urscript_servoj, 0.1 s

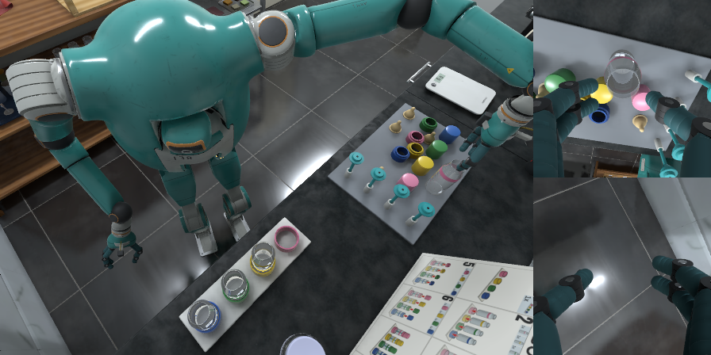R joints -18 24 -21 92 149 45 -36, 148 -386 465, 35 -37 -86, -15 -93 34, 61, tips 0 -39 145, 12 39 146, -12 39 146. L joints 79 101 -67 71 -75 86 -69, 444 612 966, 1 -1 -100, 50 -87 1, 49, tips 0 34 145, 12 -32 147, -12 -33 147. Torso joints 439. Base. Camera 598 -35 1536, -46 23 -86, 41 91 3
servoj([-0.3166, 0.4231, -0.3664, 1.6082, 2.5953, 0.7796, -0.6356]) # right
rq_move(132) # right
set_thumb([0.000, -0.039, 0.145]) # right
set_index([0.012, 0.039, 0.146]) # right
set_middle([-0.012, 0.039, 0.146]) # right
servoj([1.3869, 1.7566, -1.1655, 1.2456, -1.3043, 1.5090, -1.2010]) # left
rq_move(156) # left
set_thumb([0.000, 0.034, 0.145]) # left
set_index([0.012, -0.032, 0.147]) # left
set_middle([-0.012, -0.033, 0.147]) # left
set_torso([0.439])
set_base([0.000, 0.000, 0.0000])

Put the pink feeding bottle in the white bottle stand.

servoj([1.3788, 1.7529, -1.1682, 1.2498, -1.3059, 1.4958, -1.1956]) # left
rq_move(155) # left
set_index([0.012, -0.033, 0.147]) # left
set_base([0.000, 0.000, -0.0001])
